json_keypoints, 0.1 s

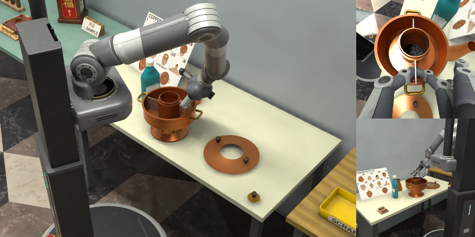R 455 132 176, -21 44 -87, 82 56 8, 0, tips 0 -12 175, 30 105 173, 0 8 177, -30 96 176. Base. Camera -274 -1460 1546, 31 71 -64, 92 -40 0
{"arm": {"points": [480.9, 79.2, 281.4, 447.2, 126.0, 175.7, 463.7, 137.2, 177.2], "thumb": [0.0, -11.6, 174.7], "index": [30.3, 104.5, 172.5], "middle": [0.0, 8.4, 177.2], "ring": [-30.3, 95.6, 175.8]}, "base": [0.0, 0.0, 0.000]}

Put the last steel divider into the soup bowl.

{"arm": {"points": [480.8, 79.3, 267.4, 447.1, 125.9, 161.6, 463.8, 137.2, 163.2], "thumb": [0.0, 4.0, 167.4], "index": [30.3, 107.7, 170.3], "middle": [0.0, -17.8, 162.9], "ring": [-30.3, 95.3, 175.9]}, "base": [-0.1, 0.0, 0.000]}
